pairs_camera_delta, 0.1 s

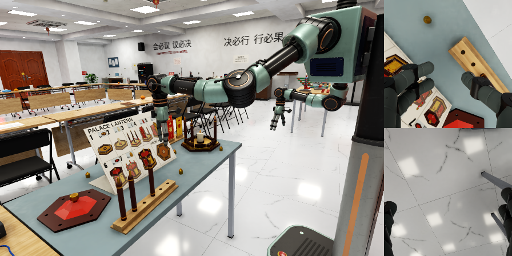R 605 -14 1496, 3 96 28, -76 20 -62, 126, tips 0 -75 146, 12 74 147, -12 74 147. L -116 49 898, 6 95 32, 29 29 -91, 34, tips 0 26 145, 12 -25 147, -12 -25 146. Base. Camera 1249, -3 -96 -28

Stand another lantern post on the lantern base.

R: position x=+0 y=+0 z=+0 | L: position x=-18 y=+14 z=-53 rotation rx=+0.1 ry=-1.1 rz=-0.1 grip=+1 thumb thumb_x=+0 thumb_y=+0 thumb_z=+0 index index_x=+0 index_y=+0 index_z=+0 middle middle_x=+0 middle_y=+0 middle_z=+0 | base forward=+0 left=+0 turn_left=+0.0
